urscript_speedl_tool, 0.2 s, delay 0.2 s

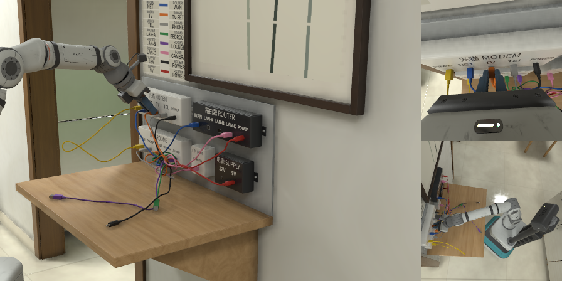R -187 350 1892, 54 74 41, 59 2 -81, 14. Base. Camera 564, 0 23 97, 100 0 0

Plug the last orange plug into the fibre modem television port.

speedl(in_tool([0.016, 0.001, 0.014, 0.00, 0.00, 0.00]), a=5)
rq_move(255)
set_base([0.000, 0.000, 0.00])
